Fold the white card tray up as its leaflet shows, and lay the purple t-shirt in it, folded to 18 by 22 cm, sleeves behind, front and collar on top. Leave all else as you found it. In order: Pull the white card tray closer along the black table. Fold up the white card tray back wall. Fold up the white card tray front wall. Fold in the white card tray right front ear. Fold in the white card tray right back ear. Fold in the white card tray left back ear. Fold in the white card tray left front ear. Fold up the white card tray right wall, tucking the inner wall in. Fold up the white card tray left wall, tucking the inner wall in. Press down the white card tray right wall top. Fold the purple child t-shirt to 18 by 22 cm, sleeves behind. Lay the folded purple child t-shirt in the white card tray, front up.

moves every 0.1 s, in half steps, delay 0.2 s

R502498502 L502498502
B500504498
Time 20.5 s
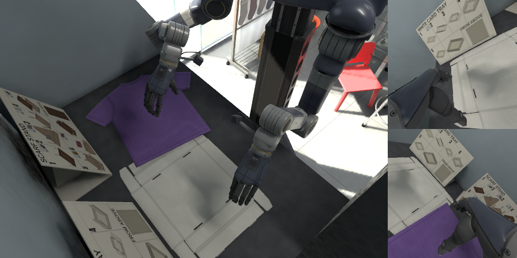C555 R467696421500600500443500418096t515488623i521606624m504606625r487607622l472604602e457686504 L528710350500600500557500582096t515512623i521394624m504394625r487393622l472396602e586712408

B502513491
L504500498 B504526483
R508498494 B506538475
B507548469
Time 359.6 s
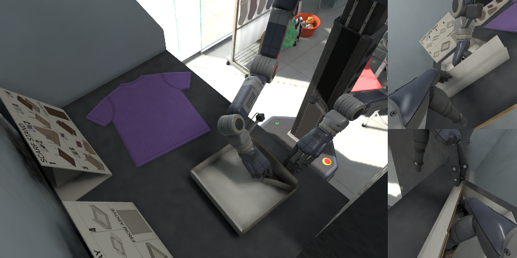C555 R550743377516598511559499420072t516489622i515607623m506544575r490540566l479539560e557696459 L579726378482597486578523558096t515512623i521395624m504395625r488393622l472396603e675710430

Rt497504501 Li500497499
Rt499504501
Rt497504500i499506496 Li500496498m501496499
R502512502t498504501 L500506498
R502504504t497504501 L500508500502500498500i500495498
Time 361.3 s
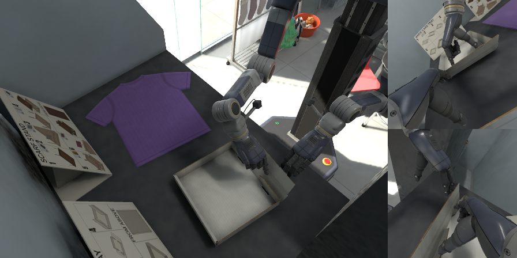C555 R542725378512599508558500419071t515488623i515604624m506544575r490540566l479539560e554694458 L577726377488599491579516559096t515512623i521394624m504391625r488393622l472396603e667713429

R472480543496506506500 L496498498504500496500m500501500
R474486549498506504500 L494498498504500496500
R476488553498506504500 L496500496504500494500
R478490555498508504500 L496500496504500494500
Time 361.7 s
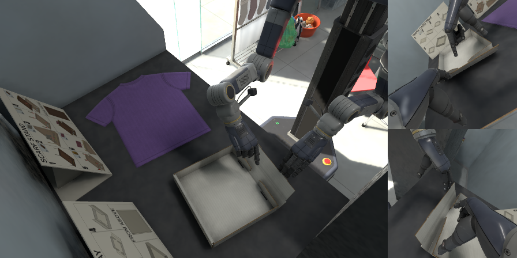C555 R535719385506600504554500416072t515488623i515606624m506544575r490540566l479539560e553697463 L576726376491599493580512559096t515512623i521394624m504394625r488393622l472396603e662714428

R478494555498508504500 L496500498504500496500m500499500
R478494555498506504500 L496500498502500496500
R478492557498506504500 L496500498502500496500m501498500
R478492555498506504500 L496502500502500496500
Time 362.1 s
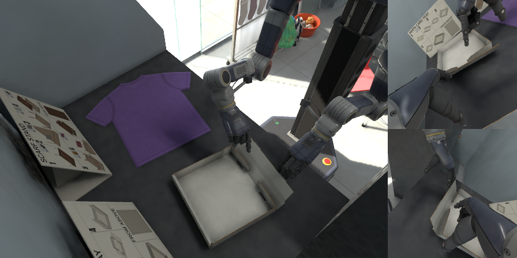C555 R529717397503600502549500413072t515488623i515606624m506544575r490540566l479539560e553702469 L575726375494600496580507560096t515512623i521394624m504395625r488393622l472396603e656715428

R486494541500504504500 L498502500502500498500
R495498518500502502500
hold
Lm500499499
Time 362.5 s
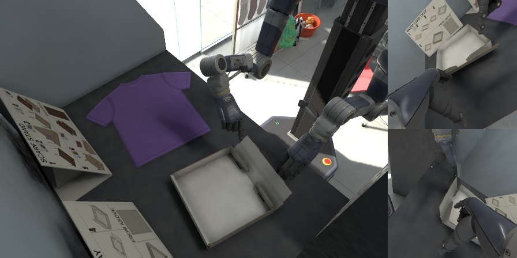C555 R525716408500600500545500411072t515488623i515606624m506544575r490540566l479539560e554705475 L574726375497600498580504560096t515512623i521394624m504394626r488393622l472396603e653716427

hold
L502500502
L504498504m499499500 B502500500
L506498506 B504500500
L508500508 B505500500
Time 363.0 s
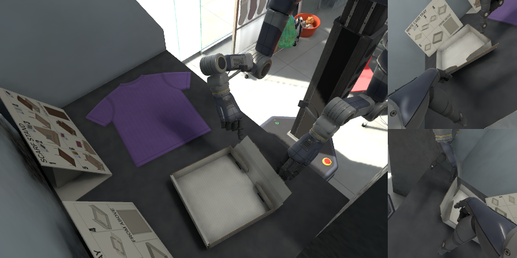C555 R524716408500600500545500411072t515488623i515606624m506544575r490540566l479539560e554705475 L574726375497600498580504560096t515512623i521394624m505393625r488393622l472396603e653716427

L510500510m500501500 B507500500
L515500513 B509500500
L517500515 B510500500
L519500515 B511500500
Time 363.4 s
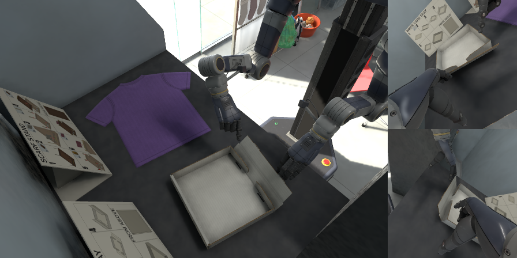C555 R523716407500600500545500411072t515488623i515606624m506544575r490540566l479539560e552705474 L574726375497600498580504560096t515512623i521394624m504393625r488393622l472396603e654715426

L521500517 B513500500
L523500519 B514500500
L523498521 B514500500
L523498521m500499500 B515500500
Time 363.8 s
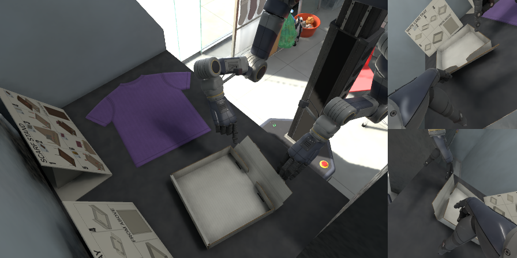C555 R519716404500600500545500411072t515488623i515606624m506544575r490540566l479539560e548705471 L574726375497600498580504560096t515512623i521394624m504394625r488393622l472396603e657714424

L525498521 B515500500
L527500521 B516500500
L527500523 B516500499
L525500521 B516500499
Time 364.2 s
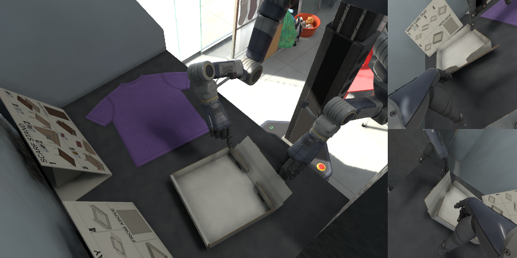C555 R514716399500600500545500411072t515488623i515606624m506544575r490540566l479539560e543705466 L574726375497600498580504560096t515512623i521394624m504394625r488393622l472396603e660712420

L525500521 B515500500
L525500521e538482496 B515500500
L523500521e534482497 B514500500
L521500519e530482501 B514500500
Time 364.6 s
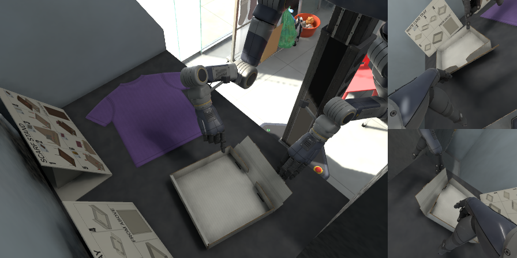C555 R508716395500600500545500411072t515488623i515606624m506544575r490540566l479539560e538705462 L574726375497600498580504559096t515512623i521394624m504394625r488393622l472396603e664708417

L521498517e528480503 B513500500
R500498502 L519500515e526480503 B511500500
L517500513 B510500500
L515500513m501499500 B509500500
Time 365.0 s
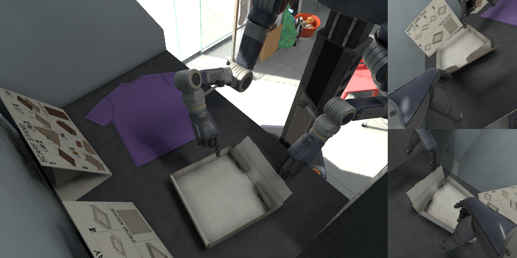C555 R504716391500600500545500411072t515488623i515606624m506544575r490540566l479539560e533705458 L574726375497600498580504560096t515512623i521394624m504394625r488393622l472396603e667704413

L510500512 B507500500
L508500508 B505500500
L508498506 B503500500
B502500500
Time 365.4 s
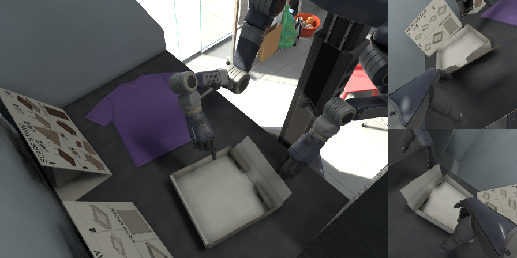C555 R500716389500600500545500411072t515488623i515606624m506544575r490540566l479539560e530705455 L574726375497600498580504559096t515512623i521394624m504394625r488393622l472396603e669700412

L502500504m499500500
hold
hold
hold
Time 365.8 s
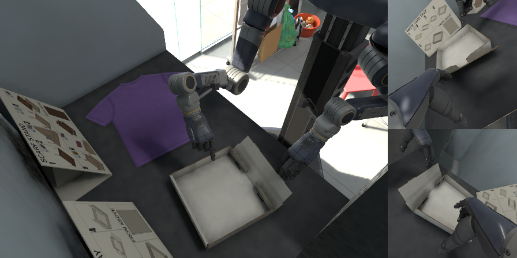C555 R500715388500600500545500411072t515488623i515606624m506544575r490540566l479539560e529705455 L574726375497600498580504560096t515512623i521394624m504394625r488393622l472396603e670699411

R509502482 L504504502498500502500
R518506461500498500500 L508506504496502504500
R522508455 L510508504496502506500
R522510455 L510508502496502508500
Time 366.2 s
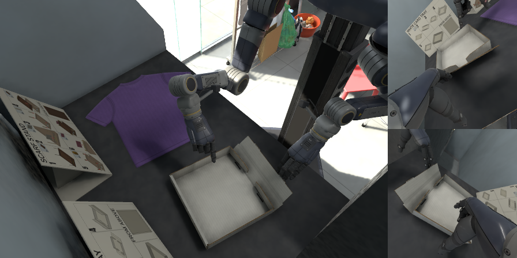C555 R501716385500600500545500411072t515488623i515606624m506544575r490540566l479539560e529705454 L575727375496600497580505559096t515512623i521394624m504394625r488393622l472396603e671698411

R522512455498498500500 L510508502496502506500
R522512457 L508508504494502506500
R520516459 L504510502494502506500
R520520461 L502510500496502506500
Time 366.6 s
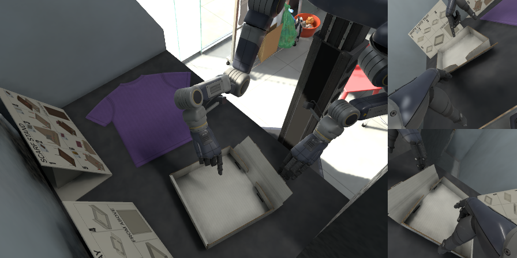C555 R506719374500600500547500412072t515488623i515606624m506544575r490540566l479539560e530703450 L577729375491599494581511558096t515512623i521394624m504394625r488393622l472396603e677691413

R519524465 L500510500496502506500
R517528469 L500510500496502506500
R513534477 L500510500496502506500
R509540486 L500510500496502506500
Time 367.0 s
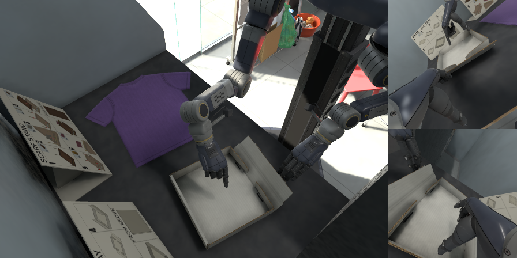C555 R510724366501600500547500412072t515488623i515606624m506544575r490540566l479539560e531702447 L577731375486599491581517556096t515512623i521394624m504394625r488393622l472396603e680687415

R506546494 L500510500496502506500
R502550500 L500510498496500506500
R502550502 L500508498494500506500
R500546502 L500508500494502506500
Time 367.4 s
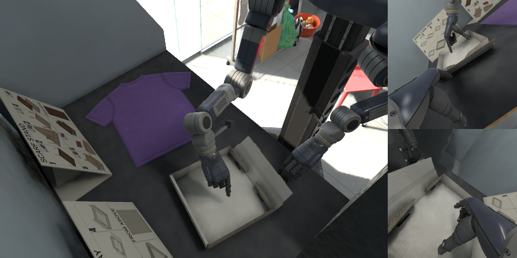C555 R512733362500600500547500412072t515488623i515606624m506544575r490540566l479539560e533703447 L576734374482598488581522554096t515512623i521394624m504394625r488393622l472396603e682684417

R500528502 L500506502
R500508502
hold
hold
